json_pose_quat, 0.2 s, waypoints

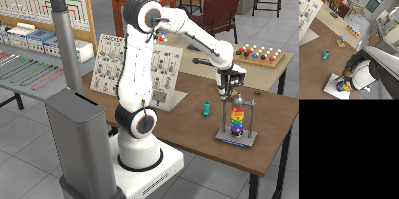R 577 -10 231, 0 1 -100, 96 27 0, 20, tips 21 46 176, 33 88 178, 9 87 177, -14 58 81, -31 59 73. Base. Camera -611 -814 1083, 58 63 -52, 71 -70 -7
{"arm": {"position": [0.577, -0.010, 0.231], "rotation": [0.004, -0.603, -0.798, -0.003], "gripper": 0.020, "thumb": [0.021, 0.046, 0.176], "index": [0.033, 0.088, 0.178], "middle": [0.009, 0.087, 0.177], "ring": [-0.014, 0.058, 0.081], "little": [-0.031, 0.059, 0.073]}, "base": [0.000, 0.000, 0.000]}

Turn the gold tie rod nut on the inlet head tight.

{"arm": {"position": [0.578, -0.010, 0.231], "rotation": [0.000, -0.619, -0.786, -0.003], "gripper": 0.021, "thumb": [0.021, 0.045, 0.176], "middle": [0.009, 0.088, 0.177], "ring": [-0.014, 0.057, 0.083], "little": [-0.031, 0.058, 0.075]}, "base": [-0.001, -0.001, 0.000]}
